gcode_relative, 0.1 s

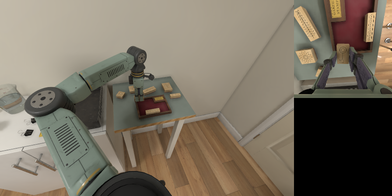R 727 -129 78, -1 1 -100, -99 17 1, 33. Camera 234 -24 551, 68 -21 -70, -30 -95 0

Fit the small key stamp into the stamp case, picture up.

G91 G1 X1.5 Y-3.1 Z-3.4 A-0.1 B-0.3 C1.2 S23.6
